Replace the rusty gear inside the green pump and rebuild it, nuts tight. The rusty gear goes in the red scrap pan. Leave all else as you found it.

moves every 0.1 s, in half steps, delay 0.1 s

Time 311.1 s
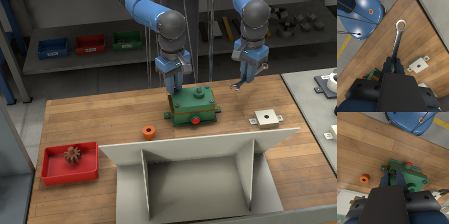C544 R497691467500600500574500568020e467646540 L556691477500600500564499423013e562651555

R500500500500390500500
R500498500500386500500
R500498500500386500500
R500500500500386500500
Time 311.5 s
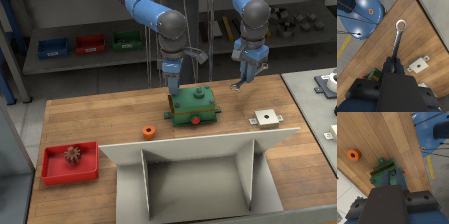C544 R498691467500600500508500600020e467646540 L556691477500600500564499423013e562651555

R500500500500386500500
R500500500500386500500
R500500500500386500500
R500500502500386500500
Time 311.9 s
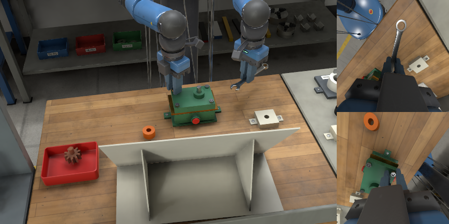C544 R498691467500600500422500562020e467646540 L556691477500600500564499423013e562651555

R500498502500386500500
R500498500500386500500
R500500500500386500500
R500500500500386500500
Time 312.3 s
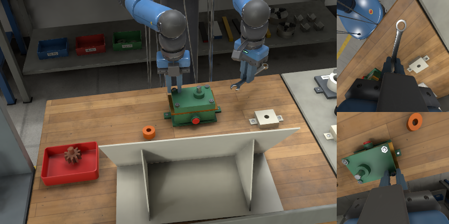C544 R498691467500600499402500480020e467646540 L556691477500600500564499423013e562651555

R500500500500386500500
R500500500500386500500
R500500500500386500500
R500498500500386500500
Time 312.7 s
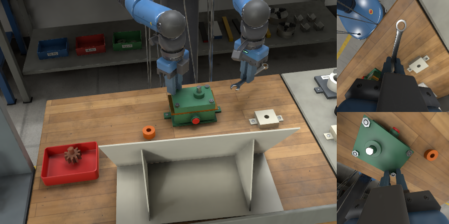C544 R498691467500600500452500412020e467646540 L556691477500600500564499423013e562651555

R500498500500386500500
R500500502500386500500
R498500502500386500500
R498500500500386500500
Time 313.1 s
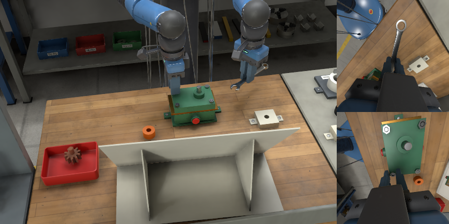C544 R498691468501600500537500407020e467646540 L556691477500600500564499423013e562651555

R500498500500386500500
R500498500500394500480
R500500500498434500500
hold
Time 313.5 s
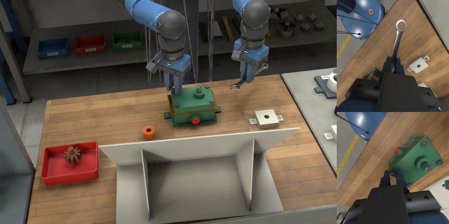C544 R497691467500600501587500451020e467646540 L556691477500600500564499423013e562651555

R500500502500496500500
hold
hold
hold
hold
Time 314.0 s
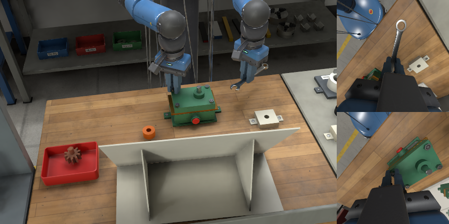C544 R497691467500600500589500455012e467646540 L556691477500600500564499423013e562651555

R500498502500550500500
R500498500500598500500
R500498500500612500500
R500498500500614500500
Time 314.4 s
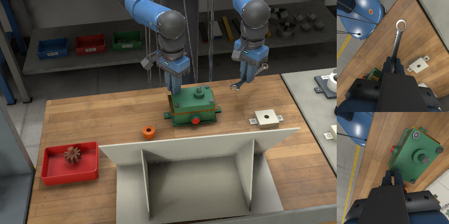C544 R497691467500600500550500413012e467646540 L556691477500600500564499423013e562651555

R500500500500614500500
R500500500500614500500
R500500500500614500500
R500500500500614500500
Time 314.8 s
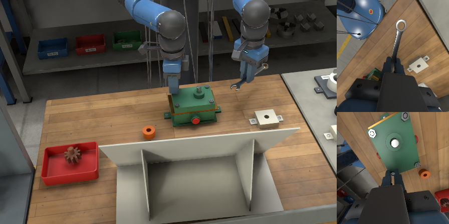C544 R497691467500600500476500403012e467646540 L556691477500600499564499423013e562651555

R500500500500614500500
R500500500500614500500
R500500500500614500500
R500500500500614500500
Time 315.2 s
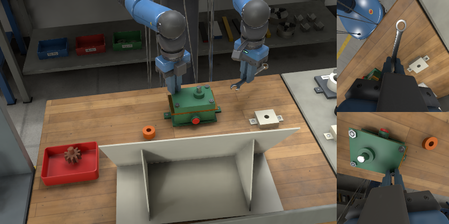C544 R497691468500600500406500466012e467646540 L556691477500600500564499423013e562651555

R500500500500614500500
R500500500500614500500
R500500500500614500500
R500500500500614500500
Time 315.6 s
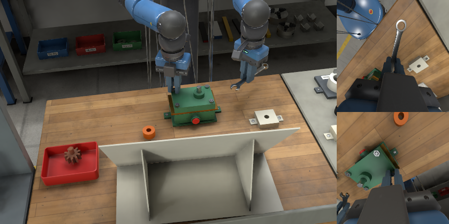C544 R497691468500600500408500540012e467646540 L556691477500600500564499423013e562651555

R500500500500614500500
R500500500500614500500
R500500500500614500500
R500500500500614500500
